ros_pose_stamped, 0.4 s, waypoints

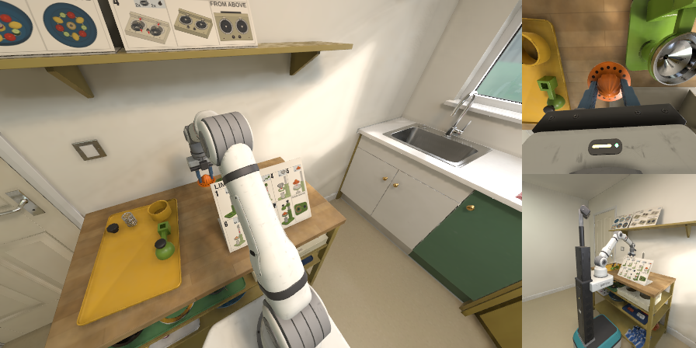R 682 50 185, 0 1 -100, 6 -100 -1, 42. Base. Camera 0 111 726, 69 -35 -63, -46 -89 0
pose: {position: {x: 0.6822, y: 0.0503, z: 0.1851}, orientation: {x: -0.999, y: -0.032, z: -0.001, w: 0.005}}
gripper: {position: 0.0421}
base: {forward: 0.0000, left: 0.0000, turn_left: 0.000}

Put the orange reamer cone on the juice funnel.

pose: {position: {x: 0.7107, y: -0.0128, z: 0.1913}, orientation: {x: -0.999, y: -0.032, z: -0.003, w: 0.003}}
gripper: {position: 0.0390}
